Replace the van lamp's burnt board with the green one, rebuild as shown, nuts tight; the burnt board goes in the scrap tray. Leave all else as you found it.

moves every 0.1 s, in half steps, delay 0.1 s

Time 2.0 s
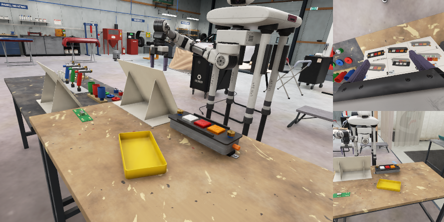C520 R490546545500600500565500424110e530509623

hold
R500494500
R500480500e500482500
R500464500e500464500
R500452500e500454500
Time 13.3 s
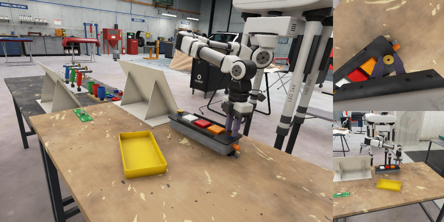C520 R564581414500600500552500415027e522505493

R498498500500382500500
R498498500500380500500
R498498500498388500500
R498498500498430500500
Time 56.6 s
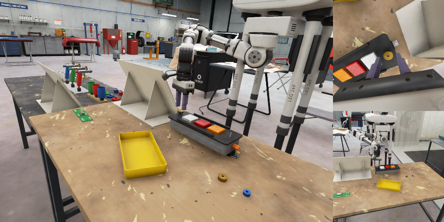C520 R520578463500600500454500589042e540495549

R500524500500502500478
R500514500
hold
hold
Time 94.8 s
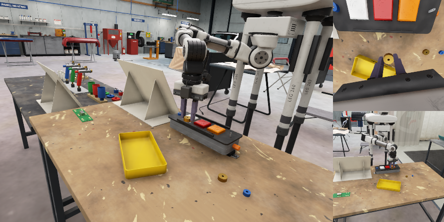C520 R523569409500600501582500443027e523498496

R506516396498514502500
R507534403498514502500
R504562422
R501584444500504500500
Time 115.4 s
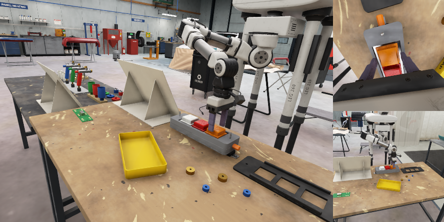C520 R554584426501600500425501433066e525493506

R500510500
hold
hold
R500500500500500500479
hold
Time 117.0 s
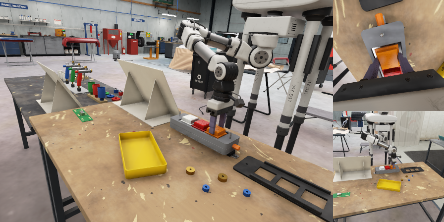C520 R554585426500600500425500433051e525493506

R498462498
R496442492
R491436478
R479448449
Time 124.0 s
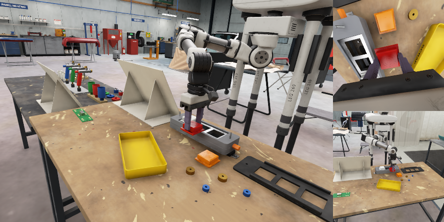C520 R527582415500600500425501433051e522502501

R498574498
R500552500
R500532500
R502520500
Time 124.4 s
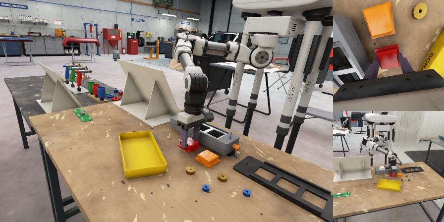C520 R527596414500600500426500433051e522508500

R500510500
hold
hold
R500500500500500500500
hold
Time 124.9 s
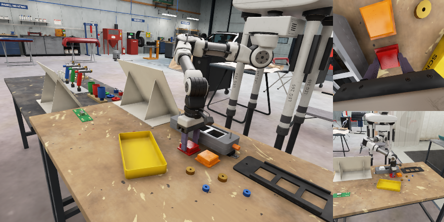C520 R527597414500600500425500433051e522509499

hold
hold
R500502500500500500513
hold
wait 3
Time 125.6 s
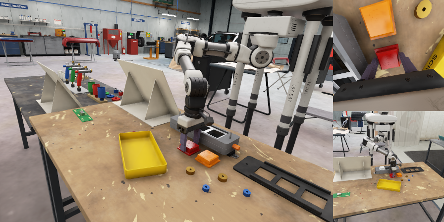C520 R527598414500600500425500433064e522509499

R500498500
R500492500
R500480500
R500458502
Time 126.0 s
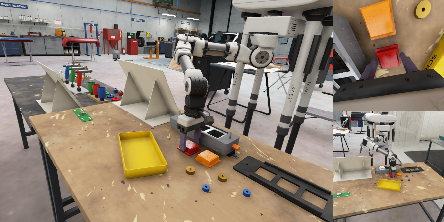C520 R527596414500600500425500433064e522508500

R500432504
R501414514500500498503
R504412534
R507424556500500500500
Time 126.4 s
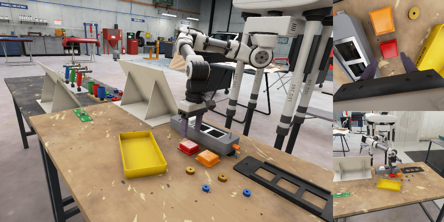C520 R527579417500600500425500433064e523498505

R508450580
R509474596
R511490602
R511504600
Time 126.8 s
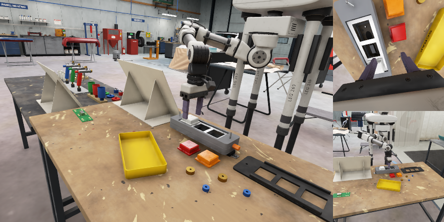C520 R529572436500600499425499433067e529492525

R509524592
R508540572
R504550540
R501548514
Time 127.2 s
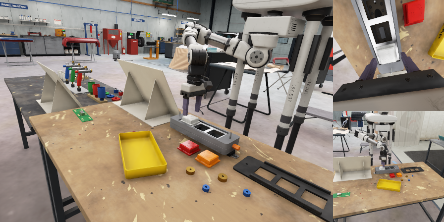C520 R531579451500600500426500433067e534494538

R500538502
R500524502
hold
R500502500
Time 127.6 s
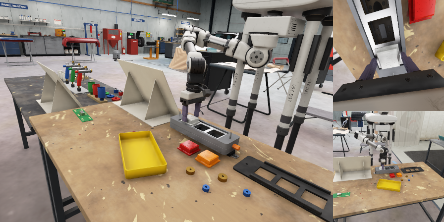C520 R531585452500600500425500433067e533497538

R500500498500500500478
hold
hold
hold
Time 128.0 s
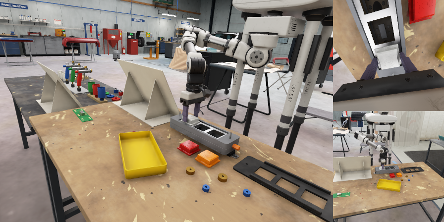C520 R531585451500600500425500433051e533497537

hold
hold
R500500500500500500493
R500500500500500500504
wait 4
R500482500
R500464500
R494446496
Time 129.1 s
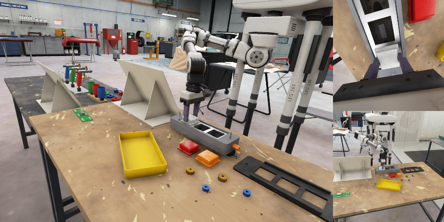C520 R531582451500600500425500433051e534495538

R487438487
R466446462
R447468439
R436496427
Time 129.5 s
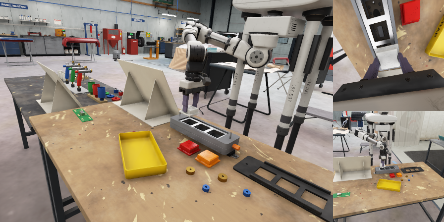C520 R526571446500600500425500433051e532491532

R438522427
R449552441
R464576458
R479590477
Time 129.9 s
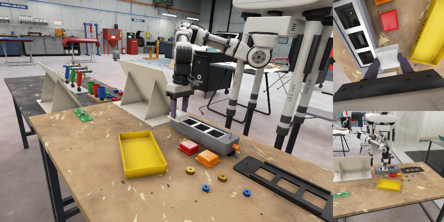C520 R514578432501600500425501433051e525499518

R492590492
R500572500
R502548500
R500530500
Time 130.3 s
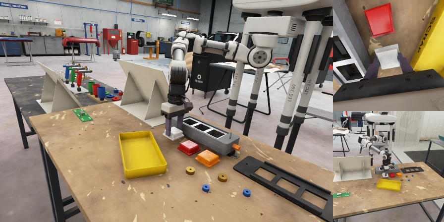C520 R512594430500600500426500433051e524507515

R500522500
hold
hold
R500506502500500500513
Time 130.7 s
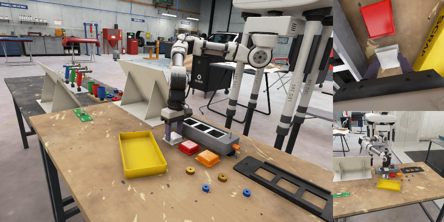C520 R512597430500600500426500433051e523508515

hold
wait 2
R500504500
hold
R500494500
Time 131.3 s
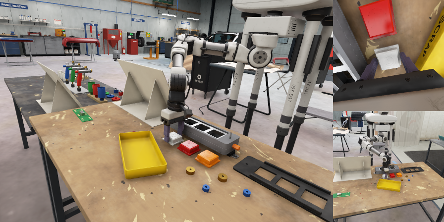C520 R512598430500600500426500433064e523508515

R500480500
R500460500
R502434502
R508416506500502500464
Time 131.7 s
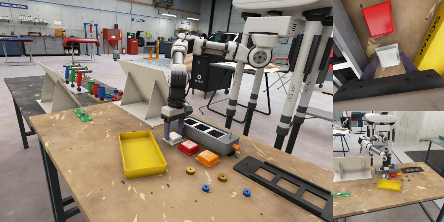C520 R512592431500600500426500433064e524504516

R521414513500508500500
R533424520500520500500
R535450522502550498500
R533474520502580498500
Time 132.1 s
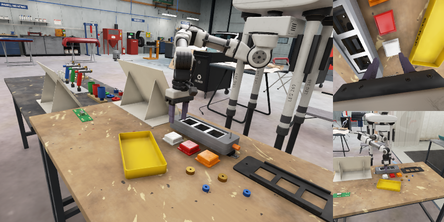C520 R517575434499600500418499442041e528493522

R533486520500594498500
R537490522500598500500
R543494526500598500500e511492527
R546500528500598500500e508512534
